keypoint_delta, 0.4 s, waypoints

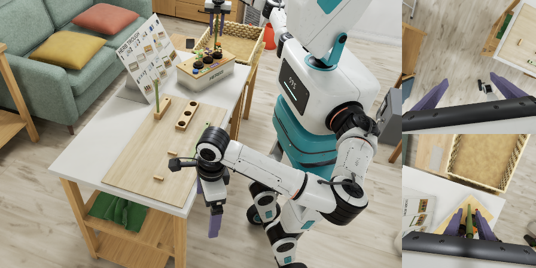R 114 873 1650, 0 100 0, 99 0 -16, 40. L 47 786 506, 0 100 0, -22 0 98, 128. Base. Camera 1874, 3 70 71, 100 -4 0

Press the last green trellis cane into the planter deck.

R495491453499499500500499502 L500500500 B500500500
